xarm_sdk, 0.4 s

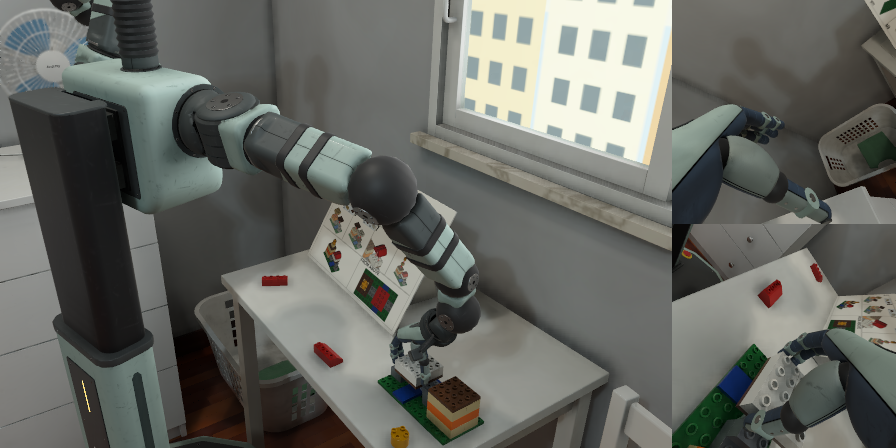R 241 -460 65, 1 0 -100, 28 96 0, 62, tips 13 0 104, 20 75 105, 4 75 104, -9 36 47. L 277 386 467, 0 0 -100, -100 0 0, 81, tips 13 10 103, 18 -89 104, 3 -90 105, -11 -90 102. Base. Camera -512 -960 792, 67 60 -43, 67 -75 -1
right.set_servo_cartesian([241.0, -459.8, 64.6, 179.9, 0.4, 163.6])
right.set_gripper_position(657)
right.move_thumb(12.9, 0.0, 104.1)
right.move_index(20.2, 75.1, 104.7)
right.move_middle(4.2, 74.8, 104.5)
right.move_ring(-8.7, 35.9, 47.3)
left.set_servo_cartesian([277.0, 385.8, 467.2, 179.9, 0.1, -90.1])
left.set_gripper_position(850)
left.move_thumb(12.6, 10.3, 103.3)
left.move_index(17.7, -89.0, 104.3)
left.move_middle(3.3, -89.5, 105.2)
left.move_ring(-10.5, -90.1, 102.1)
base.move(0.0, 0.0, 0.0)

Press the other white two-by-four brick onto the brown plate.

right.set_servo_cartesian([241.5, -458.7, 79.1, 179.9, 0.5, 163.5])
right.set_gripper_position(837)
right.move_thumb(12.8, -8.2, 104.1)
right.move_index(20.2, 84.4, 105.2)
right.move_middle(5.5, 85.0, 105.5)
right.move_ring(-8.7, 34.8, 51.4)
left.set_servo_cartesian([276.6, 386.6, 466.7, 179.9, 0.0, -90.0])
